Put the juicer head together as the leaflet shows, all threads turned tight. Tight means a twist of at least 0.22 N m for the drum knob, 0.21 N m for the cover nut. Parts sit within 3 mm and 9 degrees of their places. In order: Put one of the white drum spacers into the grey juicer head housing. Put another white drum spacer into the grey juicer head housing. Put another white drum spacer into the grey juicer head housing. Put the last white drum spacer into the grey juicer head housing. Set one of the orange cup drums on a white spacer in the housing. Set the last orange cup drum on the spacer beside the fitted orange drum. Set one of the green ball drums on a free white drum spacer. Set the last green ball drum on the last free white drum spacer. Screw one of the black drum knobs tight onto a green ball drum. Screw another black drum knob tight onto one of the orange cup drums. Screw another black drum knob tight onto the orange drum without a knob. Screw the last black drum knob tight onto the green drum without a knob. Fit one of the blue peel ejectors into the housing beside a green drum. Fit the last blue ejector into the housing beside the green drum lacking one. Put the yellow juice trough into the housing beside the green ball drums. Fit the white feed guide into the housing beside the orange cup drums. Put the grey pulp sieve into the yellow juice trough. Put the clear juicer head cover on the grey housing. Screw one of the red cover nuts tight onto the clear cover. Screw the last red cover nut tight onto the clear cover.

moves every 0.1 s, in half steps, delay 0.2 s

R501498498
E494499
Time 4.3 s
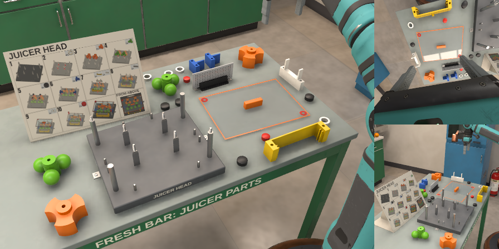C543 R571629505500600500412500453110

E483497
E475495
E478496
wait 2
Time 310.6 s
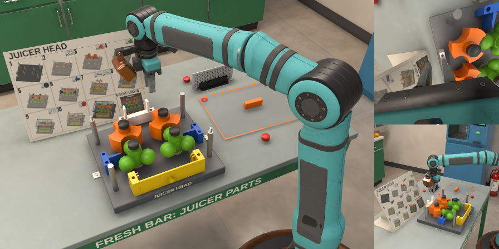C543 R472686495499600499543500410026

R601518589
R602518589
R602518589
R602518589
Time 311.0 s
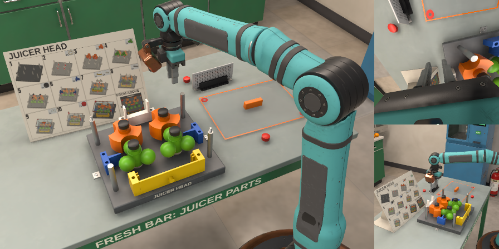C543 R490689512499600499543500410026

R601520591
R601520591
R599520590
R598520587
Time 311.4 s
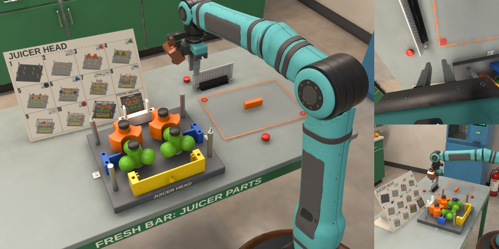C543 R509692528499600499543500410026

R594518585
R585516577
R570514562
R551510542
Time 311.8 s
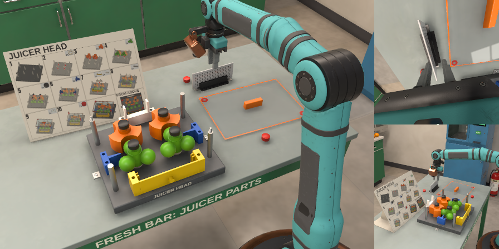C543 R526696544499600499543500410026

R528504525
R513500511
hold
hold
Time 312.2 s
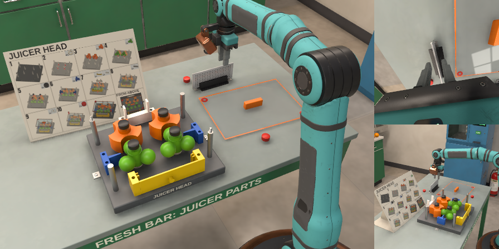C543 R535698552499600499544500410026

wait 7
R497498496
hold
hold
hold
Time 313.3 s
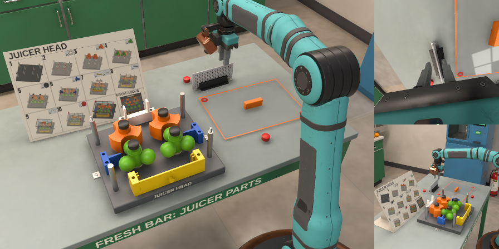C543 R535698552500600499543500410026

R500508496503502499500
R498520495
R498536495
R500546496
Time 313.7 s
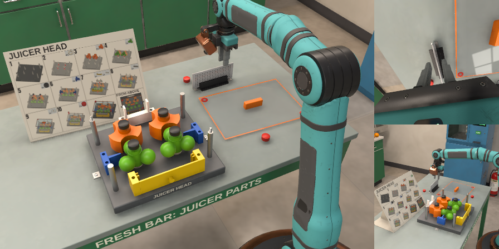C543 R534699552500600500543500410026

R501544498
R501532498
R501520498
R499510497
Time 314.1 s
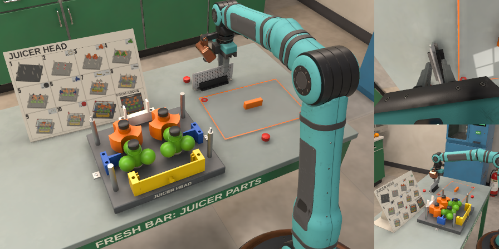C543 R534707552500600500543500410026

hold
hold
R501498498500500500474
hold
hold
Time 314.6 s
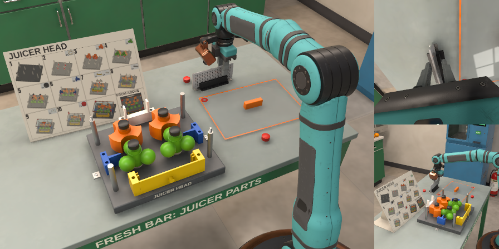C543 R534710551500600501543500410026

hold
hold
R501494498
R501492498
R501486498
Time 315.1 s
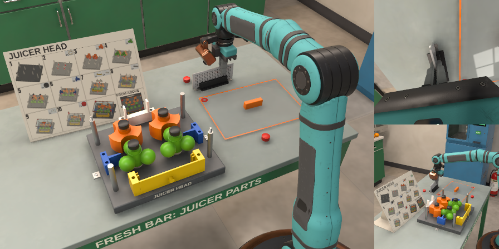C543 R534710552500600501543500410003

R499482497
R499478497
R499474497
R501472498
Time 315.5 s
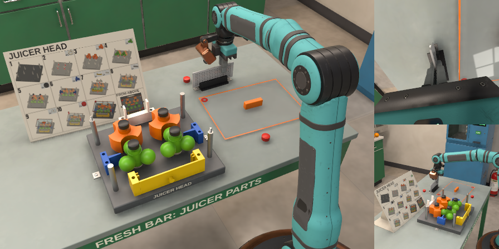C543 R534708552500600500543500410003

R501472498
R501480498
hold
hold
